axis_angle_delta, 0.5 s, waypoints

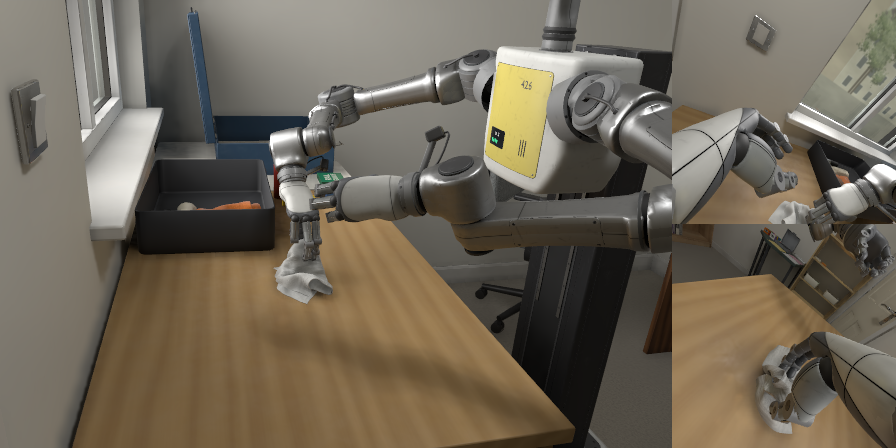R 573 -26 58, 0 0 -100, -8 100 0, 44, tips 14 22 134, 25 82 135, 7 83 135, -11 44 70. L 573 221 261, 15 -90 -41, -99 -16 0, 29, tips 15 -28 135, 26 -73 135, 7 -73 135, -11 -43 71. Base. Camera 791 1065 551, -24 -90 -36, -97 23 5

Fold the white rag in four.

right position: 0.0 0.0 0.0; gripper: 3.7; thumb: 0.0 0.8 -0.1; index: -0.1 -0.4 0.0; middle: 0.0 -0.4 -0.1; ring: 0.0 0.0 -0.1
left position: 0.0 0.0 0.0; gripper: 2.9; thumb: 0.0 0.0 0.0; index: 0.0 0.0 0.0; middle: 0.0 0.0 0.0; ring: 0.0 0.0 0.0
